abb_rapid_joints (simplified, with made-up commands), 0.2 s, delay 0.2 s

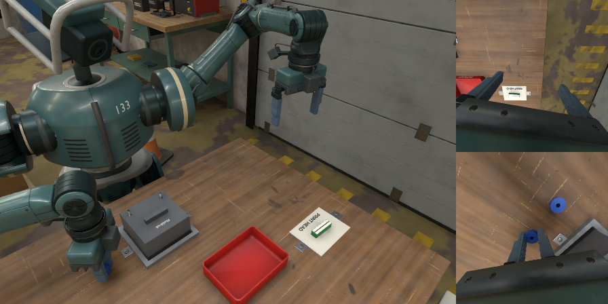R joints 94 31 -85 111 -84 96 -162, 395 -84 22, 0 -1 -100, -89 46 0, 23. L joints 9 127 6 101 129 -97 12, 332 430 208, 0 0 -100, 0 100 0, 110. Torso joints 263. Base. Camera 843 -44 586, -71 39 -59, 49 87 0
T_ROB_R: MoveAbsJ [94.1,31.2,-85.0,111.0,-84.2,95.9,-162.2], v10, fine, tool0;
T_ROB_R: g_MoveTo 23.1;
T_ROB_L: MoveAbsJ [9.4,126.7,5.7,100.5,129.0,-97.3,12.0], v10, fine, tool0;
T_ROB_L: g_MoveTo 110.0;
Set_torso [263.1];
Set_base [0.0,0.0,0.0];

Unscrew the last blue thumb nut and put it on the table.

T_ROB_R: MoveAbsJ [93.0,31.3,-85.8,111.3,-85.7,94.9,-162.2], v30, fine, tool0;
T_ROB_R: g_MoveTo 13.4;
T_ROB_L: MoveAbsJ [9.2,126.7,5.7,100.5,129.0,-97.3,11.9], v10, fine, tool0;
